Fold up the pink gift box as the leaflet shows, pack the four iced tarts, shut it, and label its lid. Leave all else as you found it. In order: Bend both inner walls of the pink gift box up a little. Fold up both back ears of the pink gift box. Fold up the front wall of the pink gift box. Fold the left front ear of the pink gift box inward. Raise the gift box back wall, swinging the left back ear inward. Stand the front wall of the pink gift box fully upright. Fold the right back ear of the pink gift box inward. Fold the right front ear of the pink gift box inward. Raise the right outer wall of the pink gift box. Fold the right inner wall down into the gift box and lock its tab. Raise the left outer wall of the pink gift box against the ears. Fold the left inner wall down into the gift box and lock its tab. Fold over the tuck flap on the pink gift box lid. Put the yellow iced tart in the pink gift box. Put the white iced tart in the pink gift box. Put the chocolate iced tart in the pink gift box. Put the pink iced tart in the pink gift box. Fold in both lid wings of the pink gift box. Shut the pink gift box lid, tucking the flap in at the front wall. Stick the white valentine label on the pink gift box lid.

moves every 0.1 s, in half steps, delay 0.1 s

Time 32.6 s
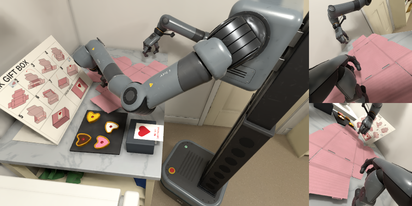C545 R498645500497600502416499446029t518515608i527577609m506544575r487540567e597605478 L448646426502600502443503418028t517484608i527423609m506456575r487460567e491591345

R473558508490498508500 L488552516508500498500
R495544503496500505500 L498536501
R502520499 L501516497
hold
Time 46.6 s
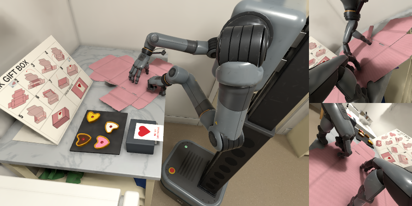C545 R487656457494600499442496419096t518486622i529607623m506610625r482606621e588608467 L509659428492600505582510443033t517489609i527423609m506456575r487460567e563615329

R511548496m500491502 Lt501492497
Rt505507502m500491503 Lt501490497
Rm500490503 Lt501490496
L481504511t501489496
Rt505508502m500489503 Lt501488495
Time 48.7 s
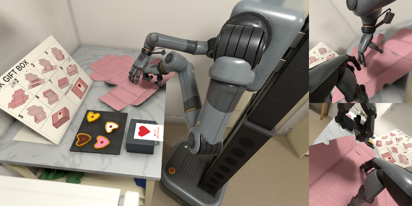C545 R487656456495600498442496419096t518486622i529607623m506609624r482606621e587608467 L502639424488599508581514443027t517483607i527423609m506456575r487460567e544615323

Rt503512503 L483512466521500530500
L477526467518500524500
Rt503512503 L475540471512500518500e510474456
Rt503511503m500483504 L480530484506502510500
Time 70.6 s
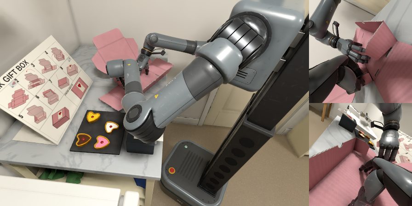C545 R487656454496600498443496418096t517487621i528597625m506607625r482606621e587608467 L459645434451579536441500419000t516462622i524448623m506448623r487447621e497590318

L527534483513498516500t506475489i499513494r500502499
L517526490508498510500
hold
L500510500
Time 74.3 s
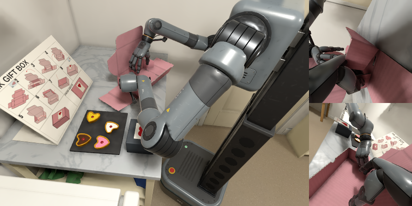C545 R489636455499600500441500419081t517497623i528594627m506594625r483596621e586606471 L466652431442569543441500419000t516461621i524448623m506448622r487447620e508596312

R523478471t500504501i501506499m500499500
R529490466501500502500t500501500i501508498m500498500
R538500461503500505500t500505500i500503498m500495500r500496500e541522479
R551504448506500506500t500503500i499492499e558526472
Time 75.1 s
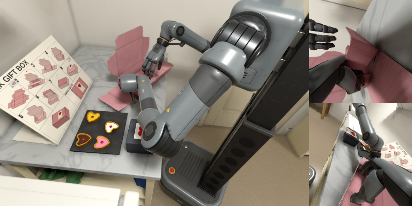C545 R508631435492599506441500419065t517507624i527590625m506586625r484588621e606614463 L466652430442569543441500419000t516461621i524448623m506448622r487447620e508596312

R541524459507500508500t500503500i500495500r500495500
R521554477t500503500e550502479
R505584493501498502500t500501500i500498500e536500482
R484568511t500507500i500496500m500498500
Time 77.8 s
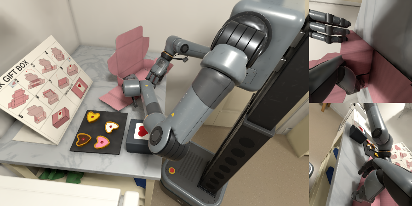C545 R510646432485598511441500419051t517513624i527581625m506581625r484581621e614614461 L466653431436561547441500419000t514463622i524449623m506448623r487448621e513599312

Lt504492498
hold
Lr500501500
Rr500501500 Li500502499
L494520501t504483494i499507497m500503498r500502499
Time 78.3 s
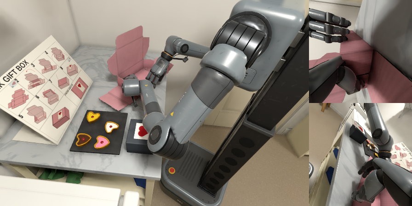C545 R510646432485598511441500419051t517513624i527581625m506581625r484581621e614614461 L466654431437562546441500419000t515464622i524449623m506448623r487448621e512599312

L496524500t505474489i499512494m500506497r500504498
Lt505473488i499513494
Rr500501499 L496524500t506473488i499514494m500507497r500503499
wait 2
R497498504
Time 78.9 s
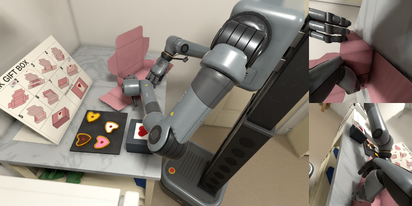C545 R510646432485598511441500419051t517513624i527581625m506581625r484581620e614614461 L466654431437562546441501419000t514463622i524449623m506449623r487449620e512599312

R515474503 L493526499
R534446508r500500501 L493528499
R540430530r500499501e528494514
R537428557e523490521
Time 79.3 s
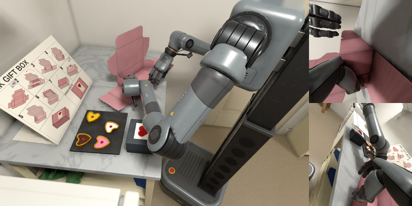C545 R516637433485598511441500419051t517513624i527581625m506581625r484582621e617614462 L466654431437562546441501419000t514463622i524449623m506449623r487449620e512599312

R531446581e525484529
R525468598e526482534
R515482609e518482533
R505490612e507482533
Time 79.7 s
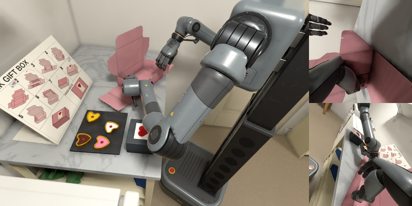C545 R523627451485598510441500419052t517513624i527581625m506581625r484581621e623611468 L466654431437562546441501419000t514463622i524449623m506449623r487449620e512599312

R494496613503500496500e496482534
R489502612505500497500
R478514608511500496500
R471526603516500496500
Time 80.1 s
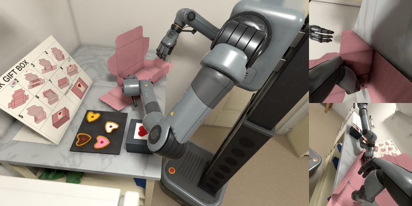C545 R523626475486598513441502419052t517513624i527581625m506581625r484581621e623607475 L466654431437562546441501419000t514463622i524449623m506449623r487449620e512599312

R463538598516500496500
R460542589516500496500
R473530554
R487512518504502500500
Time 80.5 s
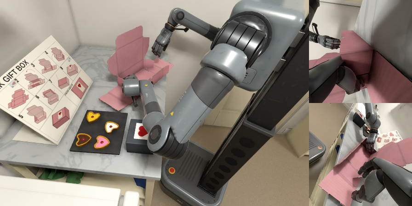C545 R516633495489597524442513420052t517513624i527581625m506581625r484581621e616603483 L466654431437562546441501419000t514463622i524449623m506449623r487449620e512599312

hold
R496502500 L494528501
hold
L495528498
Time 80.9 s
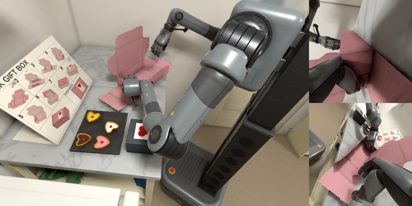C545 R516634495489596525441514421052t517513624i527581625m506581625r484581621e615602483 L466654431437562546441501419000t514463622i524449623m506449623r487449620e512599312

hold
R495526503
R493568504
R487578493499498498500
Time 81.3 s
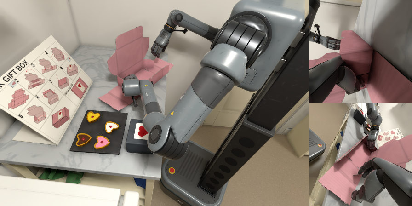C545 R516637495489596525441514421052t517513624i527581625m506581625r484581621e615603483 L466654431437562546441501419000t514463622i524449623m506449623r487449620e512599312

R476550470e487518477
R468520451
R465516442m500509502
R458516445502502499500m500511502
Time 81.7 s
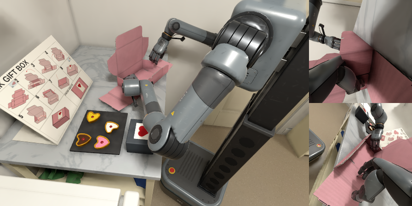C545 R513645488488596524442513420048t517513624i527581625m506573623r485579621e614606479 L466654431437562546441500419000t514463622i524449623m506449623r487450620e512599312

R451518454504502500500m500511502r500503500 L495530503
R444520460505500502500m500510502 L496532500
R440522470507500501500r499506500 L496532500
R449508478505500502500m500499500
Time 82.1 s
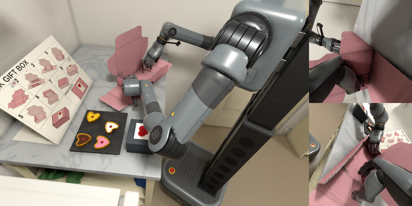C545 R503647477485595526442513420054t517513624i527581625m506585625r484580621e609608476 L466654431437562546442500419000t514463622i524449623m506450623r487450620e512599313

R473490492502500499500m500496500
R505472504497502495500 L496530500
R531452510492504490500m500497500
R553446509490504487500 L496528500
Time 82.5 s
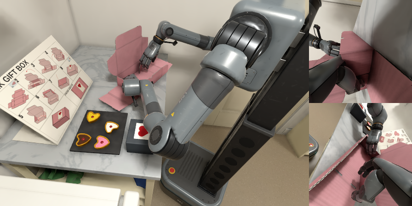C545 R501642475487595527441514420052t517513624i527581625m506582625r484583621e604608476 L466654431437563546442500419000t514463622i524449623m506450623r487450620e513600312

R571452508489502484500r500499500e536496507
R584466503489502484500r500498500
R592482492488502486500
R597494485490502490500
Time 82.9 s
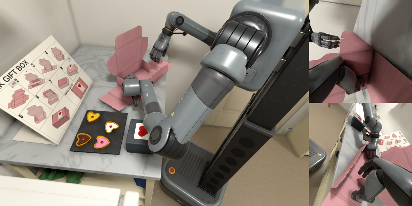C545 R518633476496598519441513420052t517513624i527581625m506581625r484582621e612607477 L466654431437562546442500419000t514463622i524449623m506450623r487450620e513599312

R596500479492502490500
R574502481493500492500
R534504490
R503504501498500497500 L495530498
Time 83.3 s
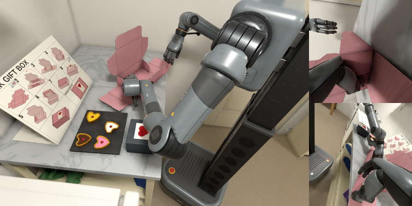C545 R536632471501599514441512420052t517513624i527581625m506581625r484581621e629606473 L466654431437562546442500419000t514463622i524449623m506450623r487450620e513599312

hold
hold
hold
R516542507499498498500e524502482
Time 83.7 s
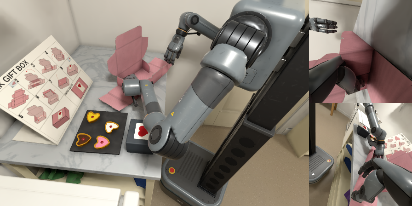C545 R536632471502599514441512420052t517513624i527581625m506581625r484581621e629606473 L466654431437562546442500419000t514463622i524449623m506450623r487450620e513599312

R531576515499494498500e541502475
R505566525
R462536535
R435518532
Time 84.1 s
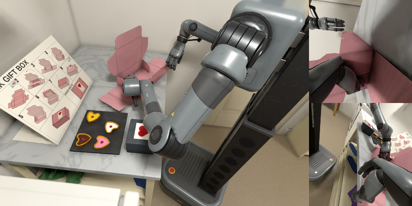C545 R539643475502599513443512419052t517513624i527581625m506581625r484581621e634607470 L466654431437562546442500419000t514463622i524449623m506450623r487450620e512600312

R427508520
R426502502
R427502488
R430504473
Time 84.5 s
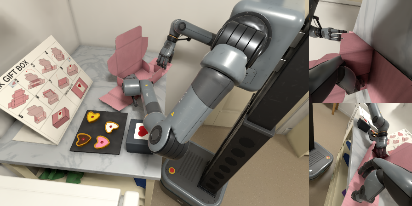C545 R525644477502599514444512418050t517513624i527581625m506578625r484581621e620607475 L466654431437562546442500419000t514463622i524449623m506450623r487450620e512599312

R431504458m500506500
R444504444e457512480
R460502444i501505500m500501500 L495528498
R477488471i500504500
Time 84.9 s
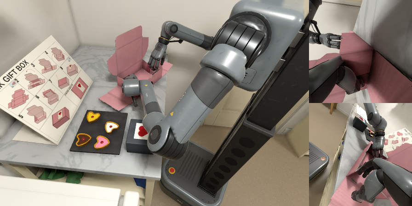C545 R513645468502599513444512418051t517513624i527579625m506581624r484581621e609609474 L466654431437562546441501419000t514463622i524449623m506449623r487450620e512599312

R488472507
R494452542
R499440564498502501500t500499500i500502500r500501500 L496528500
R506452572495510503500i500501500
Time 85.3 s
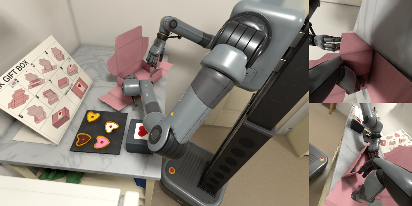C545 R511636472502599514443512419053t517513624i527583625m506582625r484581621e605608475 L466654431437562546441501419000t514463622i524449623m506449623r487450620e512599312

R514476570491518505500t500497500m500502500r500503500
R518494565486526508500r500502500
R520506557484530509500t500497500i500501500m500503500r500503500
R519514551484532509500
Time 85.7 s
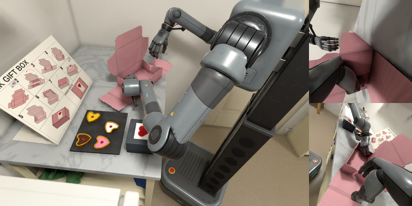C545 R515631485498600506431503427056t517510624i527583625m506583625r484583621e609606478 L466654431437562546441501419000t514463622i524449623m506449623r487450620e512599312

R516518546484534509500t500497500i500503500m500503500r500503500e534516470
R515524540483534510500
R514530533485530511500
R507522521492518507500
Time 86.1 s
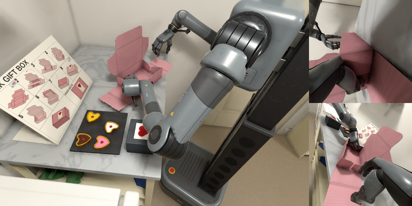C545 R519635494490599495416489447062t517508624i527586625m506586625r484586621e616609473 L466654431437562546441501419000t514463622i524449623m506449623r487450620e512599312

hold
L495528498
hold
R498508505498502501500t500499500m500501500
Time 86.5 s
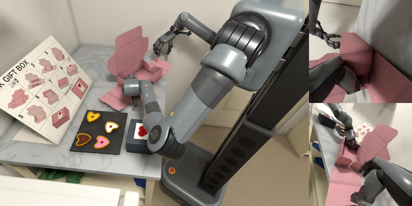C545 R520636495488599493413486452062t517507624i527586625m506586625r484586621e619610470 L466654431437562546441501419000t514463622i524449623m506449623r487450620e512599312

R520528519494510510500
R538550531488516520500
R534562529488518523500
R517562518491516521500
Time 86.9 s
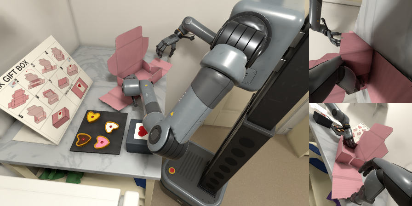C545 R526643499477597489412475460063t517507624i527586625m506587625r484586621e624612465 L466654431437562546441501419000t514463622i524449623m506449623r487450620e512599312

R505556509494512515500
R497546504495508512500t500501500i500499500m500498500r500499500
R491528491497494506500t500504500i500497500
R482512480498480501500t500501500i500498500m500498500r500498500
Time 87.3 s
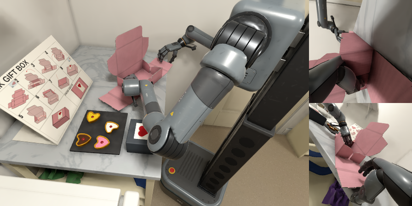C545 R527653500465593487413463468063t517507624i527586625m506586625r484586621e627614458 L466654431437562546441501419000t514463622i524449623m506449623r487450620e512599312

R469496474500472500500t500503500i500498500r500498500
R458490471498470501500t500512499i499493499m500495499r500496500
R454488466498466501500t500501500i500499500m500499500r500496500
R450486464500464500500t500516500i500495500m500497500r500495500
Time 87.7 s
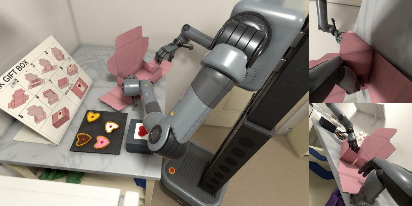C545 R522652495469593480421463451065t517501623i527581624m506583624r484583621e623613463 L466654431437562546441500419000t514463622i524449623m506449623r487450620e512599312

R447482466500462500500t500530499i499493500m500496500e442490535
R459482475502462495500t502527497i499489499m500495499e443486537
R468466479507466492500t502524495i499489498m500494498 L495530498
R469454476510472490500t501513497i500495499m500497499
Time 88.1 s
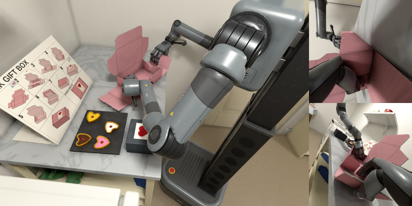C545 R514647488477594474437465431035t518524623i526573624m506579624r485579621e612610471 L466654432437562546441501419000t514463622i524449623m506449623r487450620e512599312

R463450463516482487500t500504499i500501500m500499500
R458452453521492484500t499491502i501506501m500501501r500499500
R455456447521498484500t498482503i501510502m500503502r500501500 L495530498
R453464444519500485500t498487502i500505501m500500501r500498500
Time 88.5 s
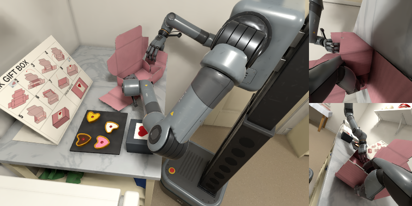C545 R508637480489598484443480420033t518526622i526573624m506577624r485579621e604608476 L466654431437562546441501419000t514463622i524449623m506449623r487450620e512599312

R452476442516500489500t499486501i501507501m500504501r500503500
R450488439513500490500t500494500i500501500m500501500r500500501
R449498437511500491500t500492500i501506500m500505500r500505500
R450506439510500492500t500497500i500503500m500502500r500502500
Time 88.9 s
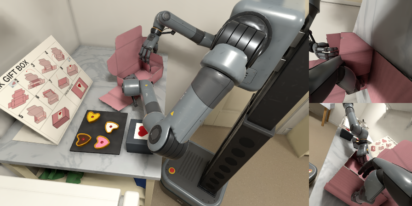C545 R499632467498600496442495419056t516507624i527579625m506580625r484580621e596606476 L466654431437562546441501419000t514463622i524449623m506449623r487450620e512599312

R456516449504500495500t500499500i501506500m500505500r499506500e463502479
R467518466502500499500t500502500i501506500m500506500r499506500e475504480
R490494494t500505500m500506500
R513464527i500505500m500505500r500505500 L494530497
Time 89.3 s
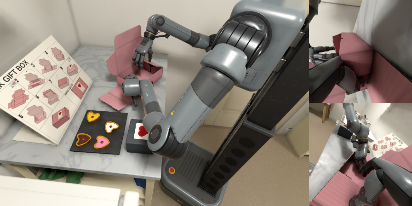C545 R492633458501600500442501419072t516498623i527586625m506586625r484586621e588606473 L466654432437562547441501419000t514463622i524449623m506449623r487450620e512599312

R531444551t501505500
R536438560t501504501
R521460541
R503488517t500501501
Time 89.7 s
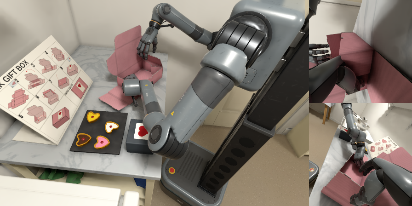C545 R499621468500600500442500419070t517503623i527590625m506589625r484590621e591604477 L466654432437562546441501419000t514463622i524449623m506449623r487450620e512599312

hold
Rt500499500
hold
hold
R519494535
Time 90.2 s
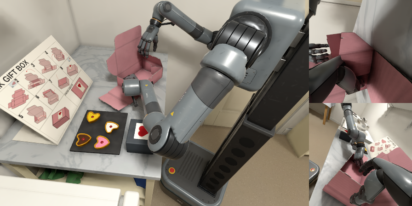C545 R499621468500600500442500419070t517504624i527590625m506589625r484590621e591604478 L466654432437562546441501419000t514463622i524449623m506449623r487450620e512599312

R540490564
R542518568497500499500 L495530498
R529552548494500501500
R499562510484500509500 L494530497
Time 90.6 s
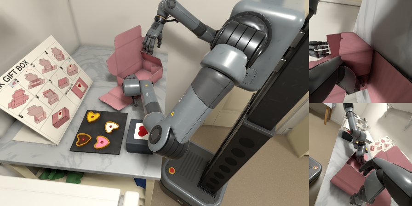C545 R507621478500600499442499419070t517503624i527590625m506590625r484590621e597603481 L466654432437562546441500419000t514463622i524449623m506449623r487450620e512599313

R477554479477500515500t500501500i500499500m500499500r500499500
R473550472474500519500t500503500
R478550478474500519500t500511500i500496500m500496499r500496500e505524460
R481548483478500519500t501521499i499491500m500493499
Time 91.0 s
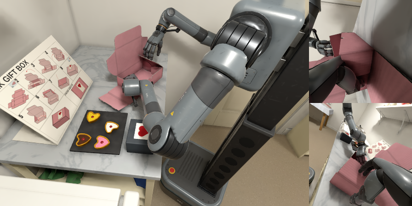C545 R505632476489598484443481420068t517504624i527587625m506589625r484590621e601607476 L466654432437562546441501419000t514463622i524449623m506449623r487450620e512599312

R483542486488502516500t501524498i499489499m500491499r500495500
R485534490505506513500t501525495i499485498m500489499r500496500
R484528493520508512500t499491500i500500499m500498501r500495500
R483524491530506509500t499484501i500503500
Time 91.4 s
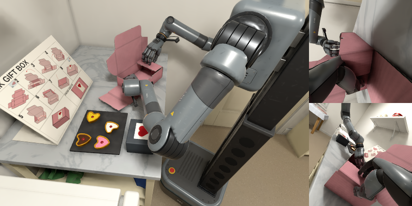C545 R502639472476594476445467423036t518527623i526578624m506580624r484585621e603611469 L466654432437562546441501419000t514463622i524449623m506449623r487450620e512599312

R481524486535506506500i500504501m500501501r500496500
R483520489537506505500t499494501
R486520496536504507500t500503500i500500501m500497500r500498500
R489522501535504510500t500506500i500498500m500499500r500494500
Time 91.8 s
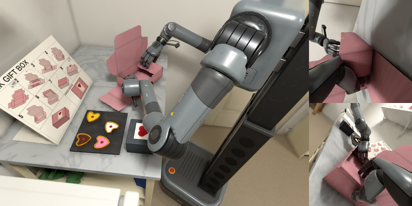C545 R499643470470596500443482420052t517512624i527581625m506579625r484580621e607613466 L466654431437562547441501419000t514463622i524449623m506449623r487450620e512599312

R494522506535504513500t501508499i500496499
R494520506532502516500t500507499i500495499m500499499 L495530498
R493520508531500522500i500495500r500497500
R493520508526500527500t500505500i500495500m500498500
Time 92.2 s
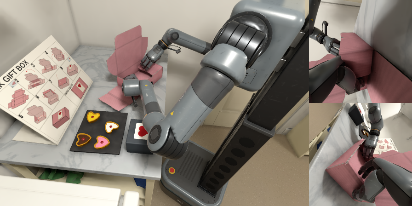C545 R499646471461589524442497419045t517517623i527580624m506578625r485575621e613614463 L466654432437562547441501419000t514463622i524449623m506449623r487450620e512599312

R494520510522500527500t500506500i500495500m500498500r500498500e537506468
R495518512521500525500t500507499i500495499m500497500
R495516512520500523500t500508499i500494500m500496500r500498500
R494514510517500523500t500508499i500493500m500496500r500497500
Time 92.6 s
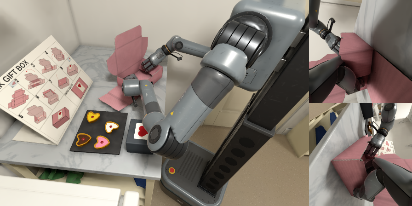C545 R498649473446575539442500419038t517522623i526576624m506575624r485573621e621615457 L466654432437562547441501419000t514463622i524449623m506449623r487450620e512599312

R493512513513500520500t500508499i500493500
R495512512510500513500t501509499i500492499m500496500r500497500
R496510509506500506500t501510498i499492498m500496499r500497500
R496508509t501510498i499491498m500496499r500496500
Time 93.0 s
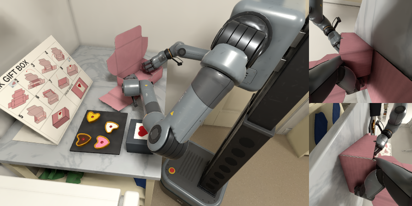C545 R498650475436562546442500419028t517527622i526572624m506571624r485570621e626615454 L466654432437562547441501419000t514463622i524449623m506449623r487450620e512599312

R496508509t501510497i499491498m500496499
Rt501510498m500496500r500497500
R497508506t501510498i499491499
R497508506t502511498i499490498m500497500r500498500
